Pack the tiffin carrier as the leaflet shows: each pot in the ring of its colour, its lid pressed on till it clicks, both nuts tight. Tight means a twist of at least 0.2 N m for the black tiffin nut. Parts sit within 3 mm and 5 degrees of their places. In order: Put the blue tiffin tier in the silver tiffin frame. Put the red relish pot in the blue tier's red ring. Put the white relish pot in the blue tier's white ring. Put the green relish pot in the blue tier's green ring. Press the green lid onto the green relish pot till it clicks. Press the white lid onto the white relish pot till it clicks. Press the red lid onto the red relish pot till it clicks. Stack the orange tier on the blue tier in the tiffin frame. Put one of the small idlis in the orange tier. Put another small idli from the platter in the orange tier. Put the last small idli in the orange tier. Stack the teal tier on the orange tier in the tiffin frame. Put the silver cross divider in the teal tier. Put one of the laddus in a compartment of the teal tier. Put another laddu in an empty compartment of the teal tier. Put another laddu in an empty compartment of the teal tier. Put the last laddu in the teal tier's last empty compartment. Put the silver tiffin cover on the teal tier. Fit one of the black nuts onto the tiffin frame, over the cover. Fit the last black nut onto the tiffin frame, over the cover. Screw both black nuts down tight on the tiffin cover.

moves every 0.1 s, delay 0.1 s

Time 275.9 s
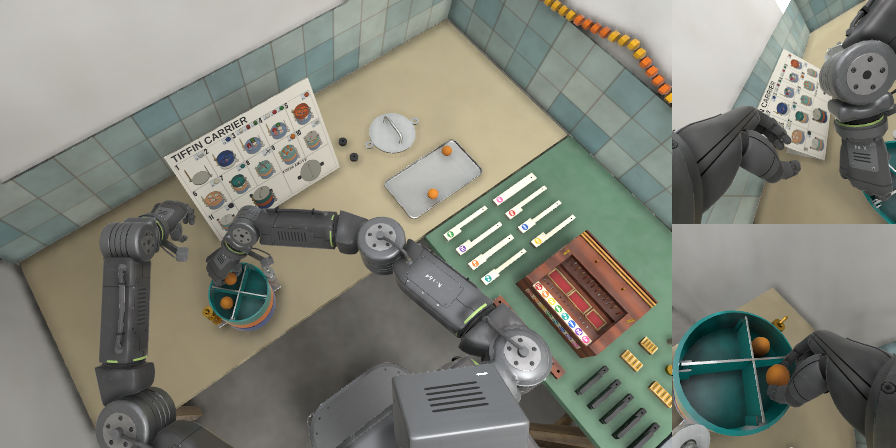C568 R435771323500600500419500442016t513520604i513558605m506538553r491535547l482535543e523712322 L420724337500600500481500402024t513479604i517443605m504442605r490442602l477440592e421700243

R502516499
R502509499
hold
hold
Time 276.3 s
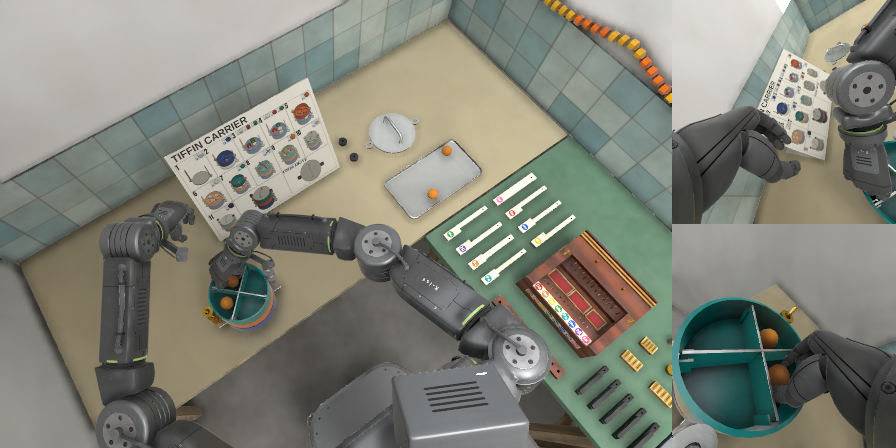C568 R435776323500600500419500442016t513520604i512558605m506538553r491535547l482535543e522715320 L420724337500600500481500402024t513479604i517443605m504442605r490442602l477440592e421700243

hold
Rt500504499i501495499
Rt501500500i501500500
Rt500499500i500501500
Rt500499500i500502500
Rt500498500i500503500
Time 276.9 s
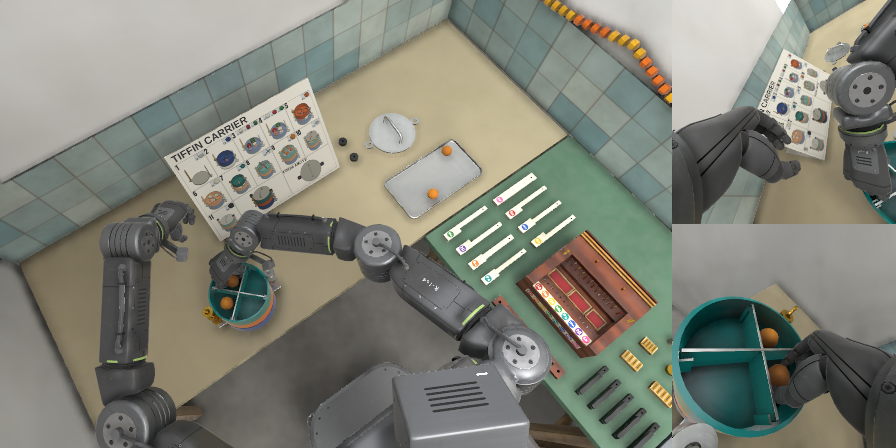C568 R435776323500600500419500442017t513519604i513559605m506538553r491535547l482535543e522715320 L420724337500600500481500402024t513479604i517443605m504442605r490442602l477440592e421700243

Rt500497500i500503500
Rt500496500i500504500
hold
Rt501496500i500504500
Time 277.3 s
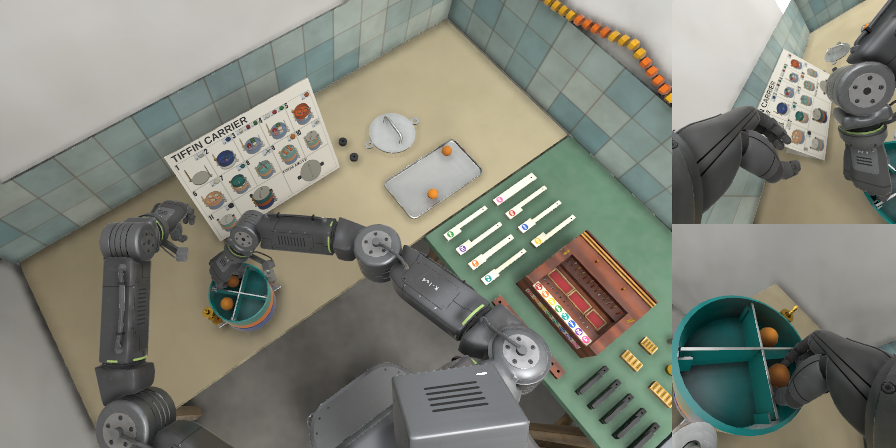C568 R435776323500600500419500442020t512517604i512561605m506538553r491535547l482535543e522715320 L420724337500600500481500402024t513479604i517443605m504442605r490442602l477440592e421700243

Rt501496500
R502496499t501496500
R503491499i500504500
R503479499t502496500
R503465499t502496500
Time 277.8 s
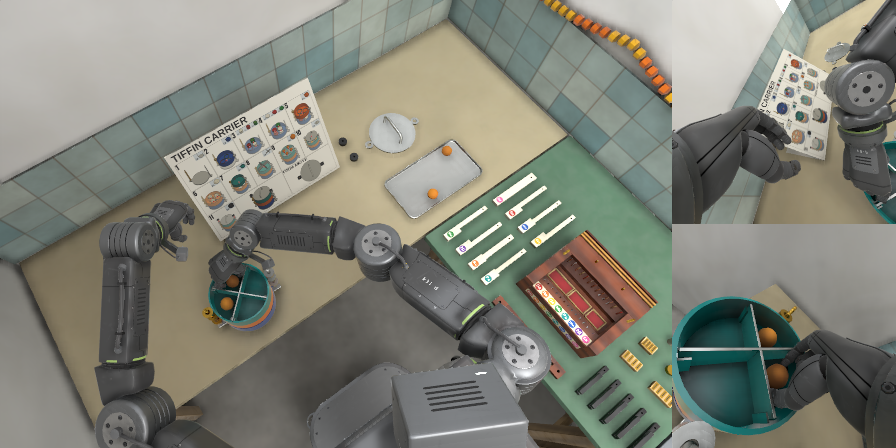C568 R435774323500600500419500441024t512515604i512564605m506538553r491535547l482535543e523713321 L420724337500600500481500402024t513479604i517443605m504442605r490442602l477440592e421700243

R509455503500501500500t501498500i500501500
R520450509500504500500t499501500i500499500m500499504r500498502l500499501
R535460518500508500500t499502500i500498500m500498506r500499505l501498504
R550478525500512500500m500499506l500499503e556482539
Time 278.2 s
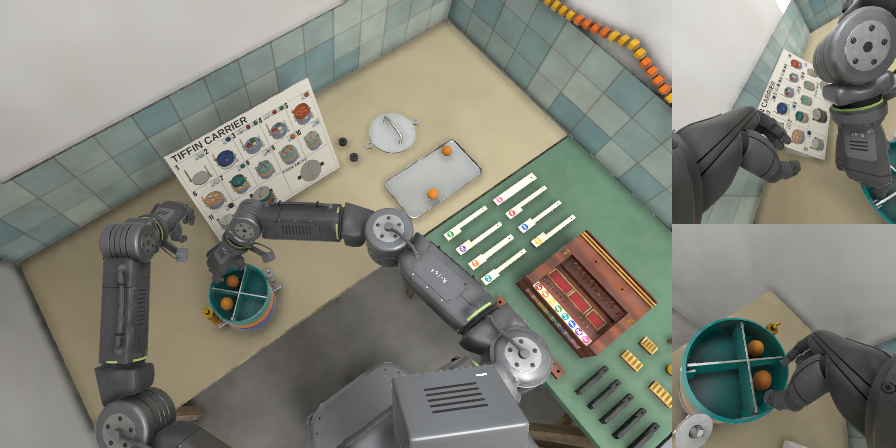C568 R440759325500600501417500445024t513514604i512564605m506537556r492534549l482534544e531705329 L420724337500600500481500402024t513479604i517443605m504442605r490442602l477440592e421700243

R560496530499515500500m500500505r500500503l500499505e564488536
R564507532499516500500r500500502e567492530
R565511532499516500500m500500502l501499503e566495524
R565513532499516499500r500500502e564497518
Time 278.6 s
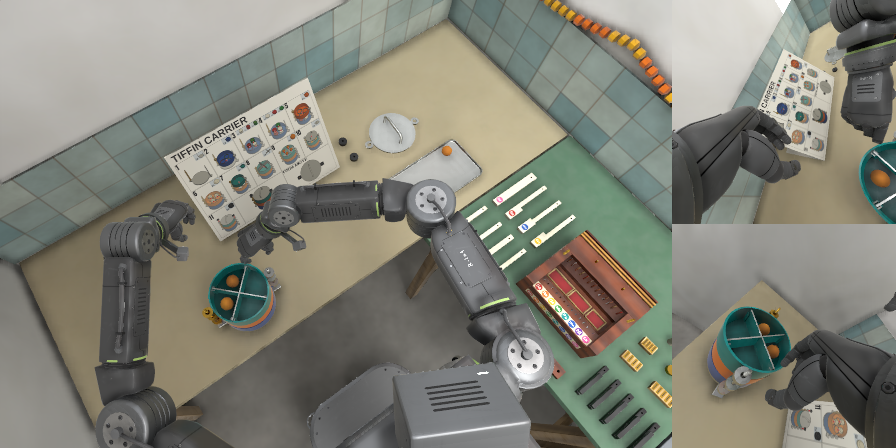C568 R459759336499600501409500460023t513514604i512563605m506536561r492534553l482533549e552701340 L421724337500600500481500402024t513479604i517443605m504442605r490442602l477440592e421699243

R565514533499516499500m500500501e562499513
R565514533499516499500r500500502e562500508
R565514533499516500500e560500504
R565514533499516500500
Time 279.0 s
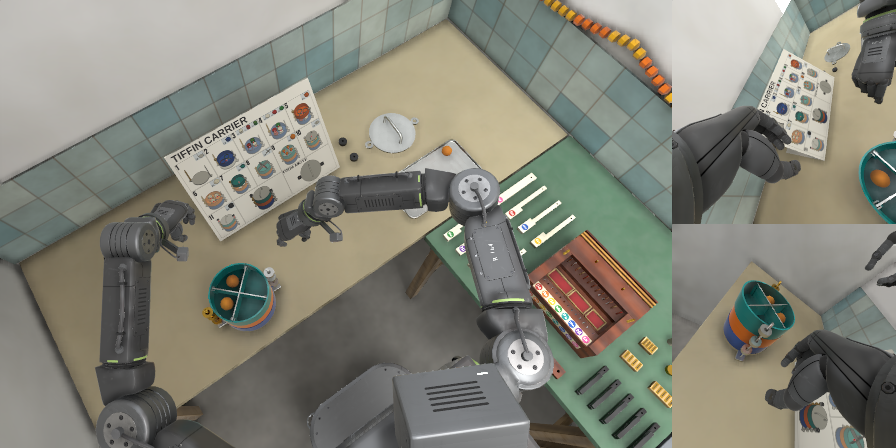C568 R480764347500600500403500477023t513514604i512563605m506536562r492534555l482533550e573701344 L421724337500600500481500402024t513479604i517443605m504442605r490442602l477440592e421700243

R565514533500516499500
R564514533500516499500
R564513532500516499500
R564513532500516499500e546501489
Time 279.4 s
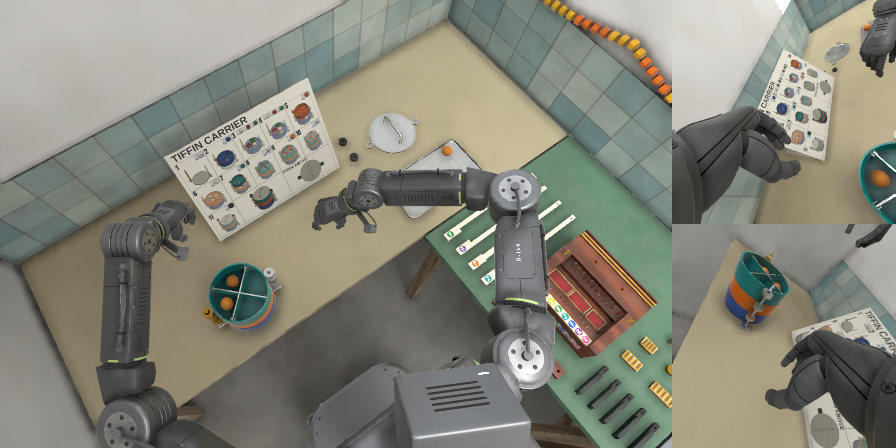C568 R500768358500600500400500495023t513514604i512563605m506536562r492534555l482533550e592702342 L421724337500600500481500402024t513479604i517443605m504442605r490442602l477440592e421700243

R564513532500516499500
R563513532500516500500
R563514532500516500500
R563513532500516500500
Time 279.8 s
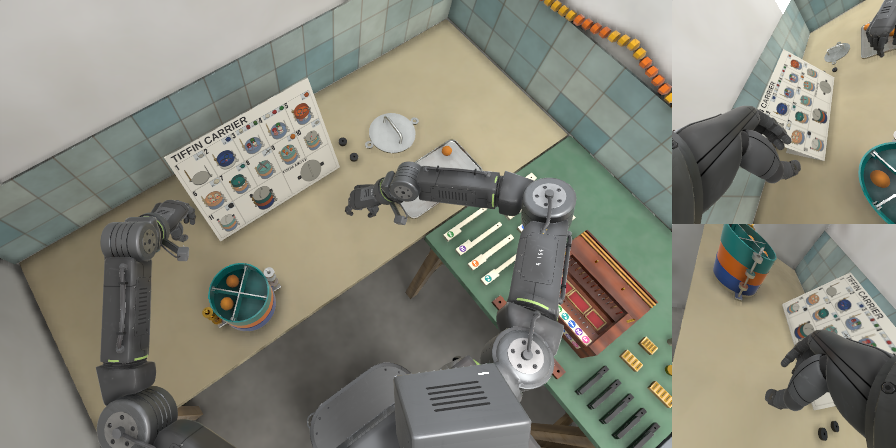C568 R521773369500600500401500513023t513514604i512563605m506536562r492534555l482533550e607702337 L421724337500600500481500402024t513479604i517443605m504442605r490442602l477440592e421700243

R563513533500516499500
R563513533500517499500e526501485
R563513533500517499500e521501487
R563513532500516500500e519502487
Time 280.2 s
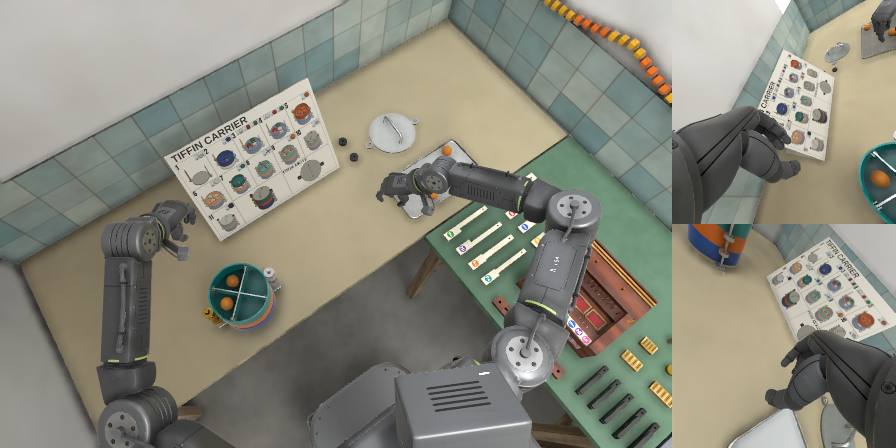C568 R542778380500600499405500532023t513514604i512563605m506536562r492534555l482533550e617703332 L421724337500600500481500402024t513479604i517443605m504442605r490442602l477440592e421700243

R563513532500516500500e515503490
R563513532501516500500
R558516530501515499500
R550521525501513499500
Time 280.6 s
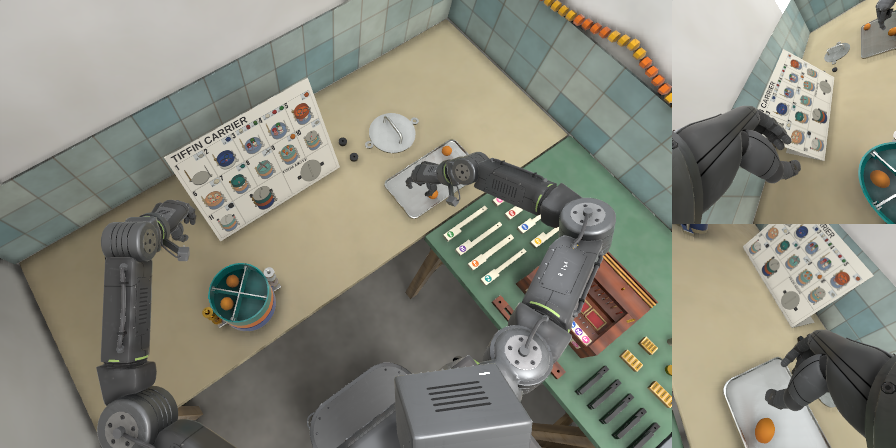C568 R562782391499600499412500548023t513514604i512563605m506536562r492534555l482533550e622704328 L421724337500600500481500402024t513479604i517443605m504442605r490442602l477440592e421700244

R537526518500509499500
R522528510
R510524504501503500500
hold
